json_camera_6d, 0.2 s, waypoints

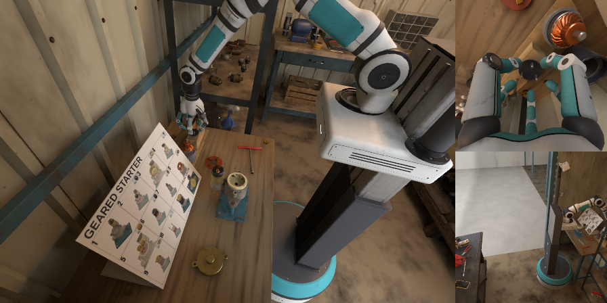R -159 -114 952, -9 71 70, -92 -33 21, 61, tips 0 -38 147, 37 -12 147, 22 31 147, -23 32 147, -37 -12 147. Camera 1498, 8 -71 -70
{"arm": {"position": [-0.159, -0.114, 0.952], "rotation": [-0.375, 0.627, -0.683, -0.922, -0.326, 0.208], "gripper": 0.061, "thumb": [0.000, -0.038, 0.147], "index": [0.037, -0.012, 0.147], "middle": [0.022, 0.031, 0.147], "ring": [-0.023, 0.032, 0.147], "little": [-0.037, -0.012, 0.147]}}

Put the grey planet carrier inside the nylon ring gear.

{"arm": {"position": [-0.160, -0.099, 0.966], "rotation": [-0.366, 0.632, -0.683, -0.926, -0.317, 0.203], "gripper": 0.061, "thumb": [0.000, -0.039, 0.147], "index": [0.037, -0.012, 0.147], "middle": [0.023, 0.031, 0.147], "ring": [-0.022, 0.031, 0.147], "little": [-0.037, -0.012, 0.147]}}
